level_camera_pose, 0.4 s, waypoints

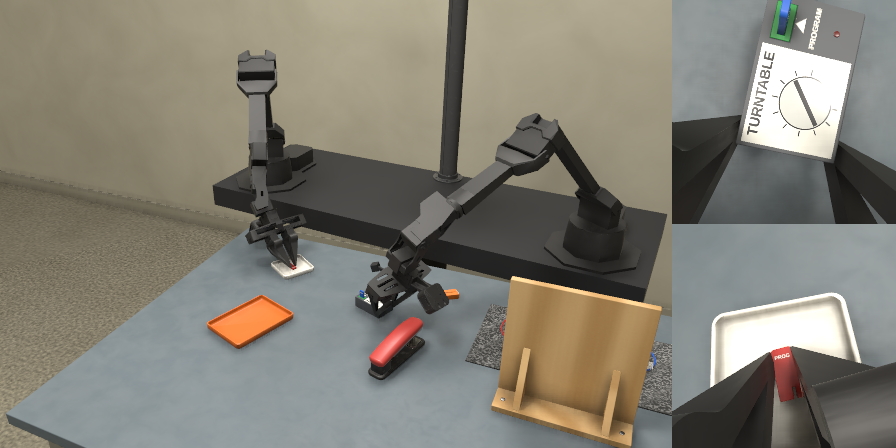R -125 757 1313, 38 77 -52, -81 1 -58, 11. L 89 755 1110, -23 94 25, 74 1 67, 44. Camera 773, -1 45 89, 100 2 0
R469689578538577448419501442011 L522689527477594525574501567044

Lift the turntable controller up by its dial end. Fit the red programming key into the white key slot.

R471682577546576454429500429001 L522678528475594524579505560034
